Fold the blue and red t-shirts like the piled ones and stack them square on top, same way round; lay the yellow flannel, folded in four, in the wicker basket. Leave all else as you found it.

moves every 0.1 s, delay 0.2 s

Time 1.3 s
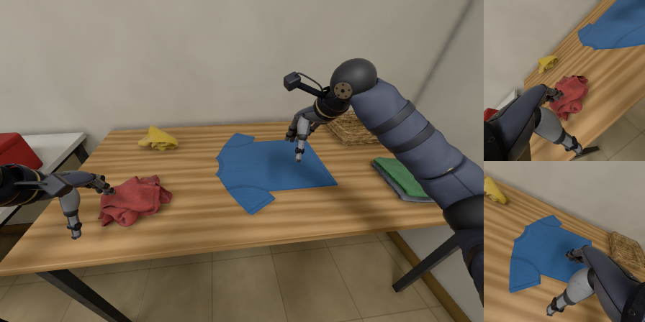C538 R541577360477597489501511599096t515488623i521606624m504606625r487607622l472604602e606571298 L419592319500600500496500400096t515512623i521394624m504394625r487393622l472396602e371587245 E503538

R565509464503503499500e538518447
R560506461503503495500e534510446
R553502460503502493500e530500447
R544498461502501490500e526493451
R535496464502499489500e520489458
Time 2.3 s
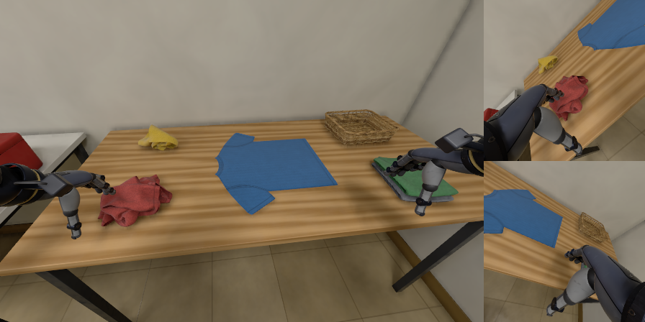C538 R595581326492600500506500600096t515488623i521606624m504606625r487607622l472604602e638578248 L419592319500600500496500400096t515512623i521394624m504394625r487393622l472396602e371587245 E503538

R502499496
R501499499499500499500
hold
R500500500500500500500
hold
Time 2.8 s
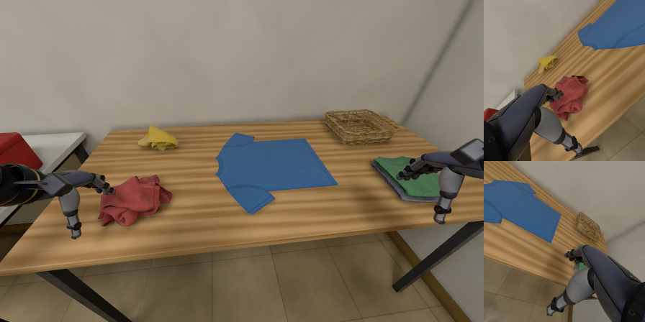C538 R598580321500600500504500600096t515488623i521606624m504606625r487607622l472604602e640574244 L419592319500600500496500400096t515512623i521394624m504394625r487393622l472396602e371587245 E503538

E488500
E462500
E428500
E398500
E380500
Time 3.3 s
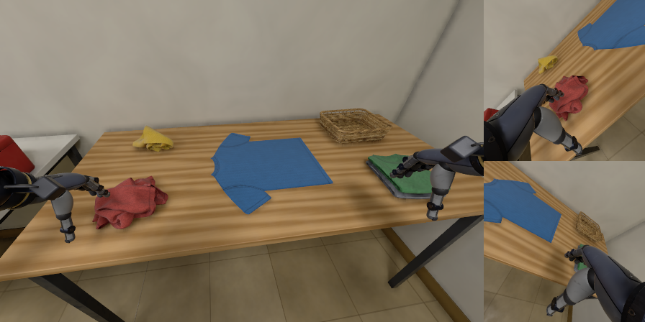C538 R593580326500600500500500600096t515488623i521606624m504606625r487607622l472604602e639574250 L414592315500600500501500400096t515512623i521394624m504394625r487393622l472396602e371587239 E500538

E380500
E398500
E431500
hold
hold
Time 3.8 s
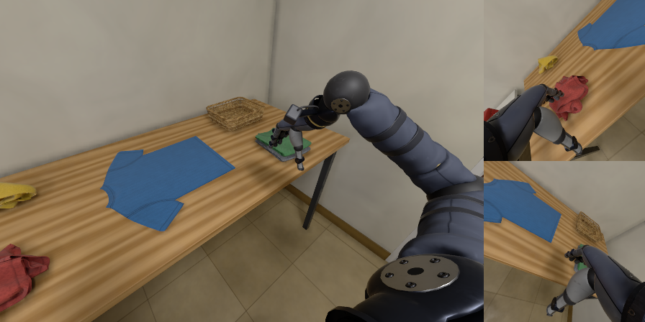C538 R525580359500600500445500584096t515488623i521606624m504606625r487607622l472604602e605574320 L381592252500600500555500416096t515512623i521394624m504394625r487393622l472396602e386587164 E467538

hold
hold
hold
hold
R506499508500503500500
R513499517500507500500
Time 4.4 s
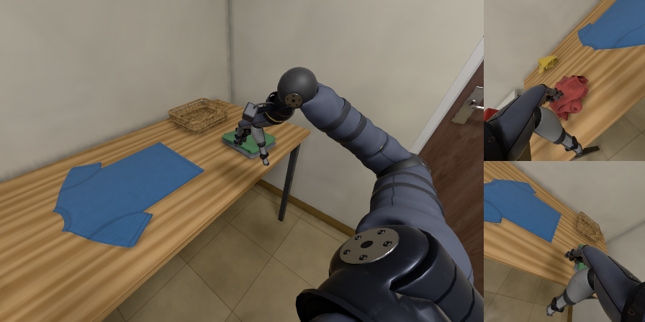C538 R509580360500600500435500576096t515488623i521606624m504606625r487607622l472604602e592574333 L379592236500600500565500424096t515512623i521394624m504394625r487393622l472396602e395587150 E460538

R521498526500512500500
R526497532500515500500
R528497534500516500500
R527497534500516500500
R527497534500516499500
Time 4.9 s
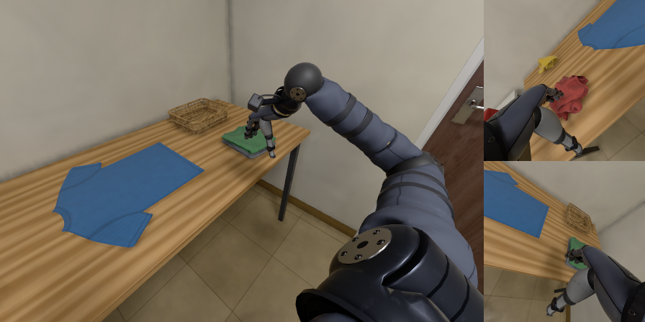C538 R517579371500600500448500585096t515488623i521606624m504606625r487607622l472604602e596571330 L379592236500600500565500424096t515512623i521394624m504394625r487393622l472396602e395587150 E460538

R528497535501516499500
R528497535501516500500
R528497534500516500500
R527497534500516500500
R527497534501517499500
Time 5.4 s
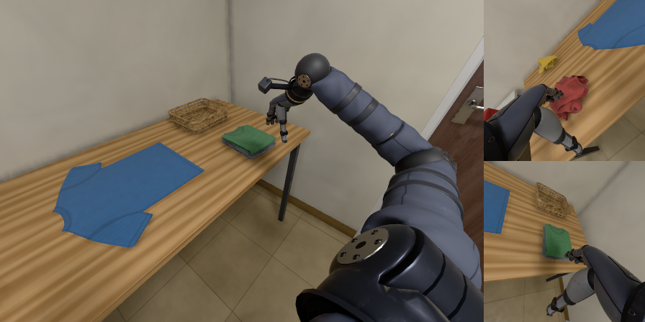C538 R531577389500600500475500597096t515488623i521606624m504606625r487607622l472604602e598567329 L379592236500600500565500424096t515512623i521394624m504394625r487393622l472396602e395587150 E460538

R527497535501517499500
R527497535501516500500
R527498534500515500500
R526498533500515499500
R520498527501512499500
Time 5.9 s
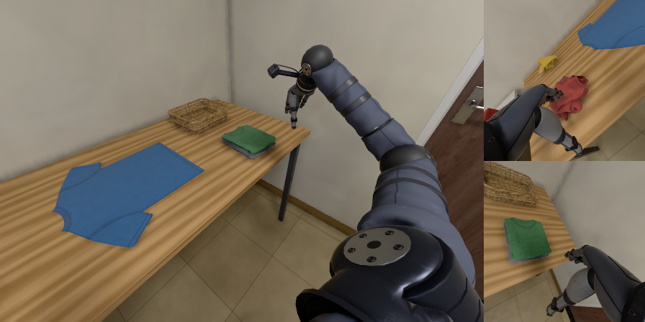C538 R546576408499600500506500600096t515488623i521606624m504606625r487607622l472604602e592570334 L379592236500600500565500424096t515512623i521394624m504394625r487393622l472396602e395587150 E460538

R513498518501508499500
R506499509501504499500
R502499503
hold
R500500499500500500500
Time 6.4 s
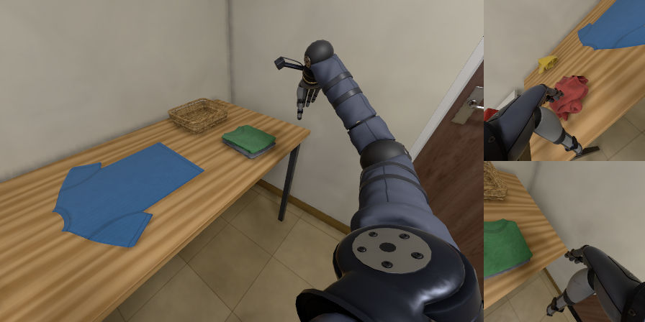C538 R556575420500600500524500597096t515488623i521606624m504606625r487607622l472604602e584570339 L379592236500600500565500424096t515512623i521394624m504394625r487393622l472396602e395587150 E460538

R499500498t500501500r500499500l500499500
R494501493500497500500t500505502i500497501m500498500
R487503485500493500500t500502501m500497500r500497500l500498501
R481505477500488500500l500499501
R476506471500485500500t500502500i500497500m500496500r500496500
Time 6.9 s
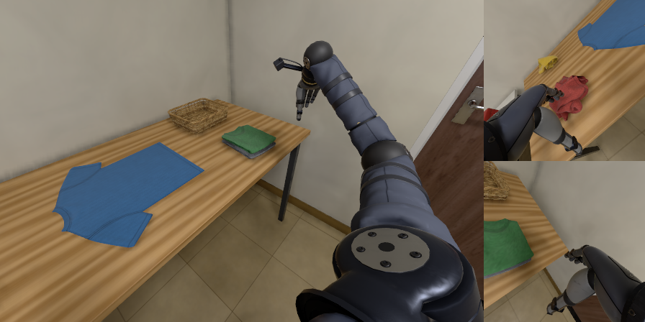C538 R554575418500600500521500598096t515490624i521604625m504605625r488606622l472603602e585570338 L379592236500600500565500424096t515512623i521394624m504394625r487393622l472396602e395587150 E460538

R474506468500484501500t500507502i500496501m500499500l500498501
R474507468500484501500t500504500i500497500m500497500r500497500l500499500
R474507468499484500500t500507501i500497501r500498500l500497501
R473507468499484500500t500516502i500492502m500495501r500496500l500497502
R473507468500484501500t500501500i500498500m500496500l500499501
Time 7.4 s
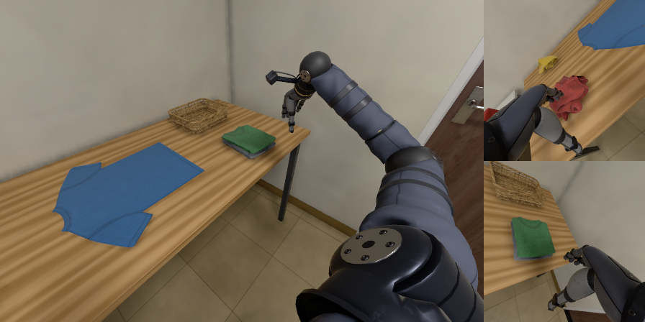C538 R541579403500600501494499600090t515495625i521599626m504601625r488601622l472601604e595569332 L379592236500600500565500424096t515512623i521394624m504394625r487393622l472396602e395587150 E460538

R474507468500484501500i500499499m500495500r500496500l500496502
R474507468499483501500t500492497l500497501
R473507469499483501500t500499499i500499499m500496500r500496500l500496502
R473507469499484500500t500503500i500497500
R474506469500484500500t500507501r500496500l500499500
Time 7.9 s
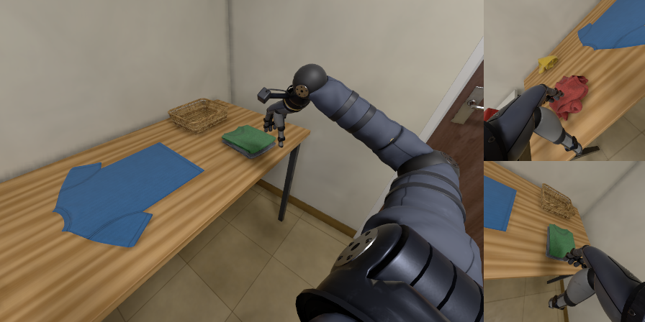C538 R527583385500600500464500593082t515498625i521595626m504595625r488596622l473594608e599569328 L379592236500600500565500424096t515512623i521394624m504394625r487393622l472396602e395587150 E460538

R474506468500484500500t501521501i500490501m500494500
R475507469499485501500t500502500i500496500m500497500r500497500l500499501
R480506476499488501500t500498499m500498500
R486504484500492500500t500499499i500500499m500498500
R492502492500496500500t500497499i500501500m500500499
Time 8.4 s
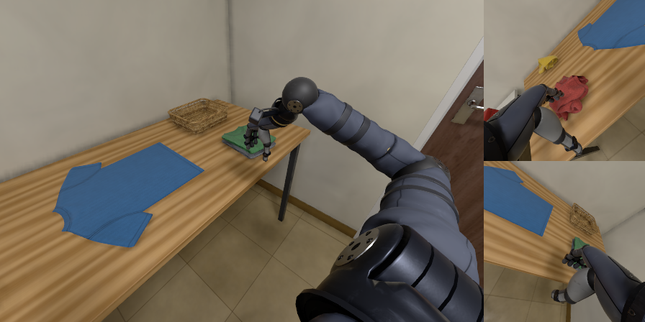C538 R513587369500600500439500579064t515510626i521587626m504589625r488591622l472593608e598573328 L379592236500600500565500424096t515512623i521394624m504394625r487393622l472396602e395587150 E460538

Ri500501500m500501500
Rm500501500
hold
hold
B500500495
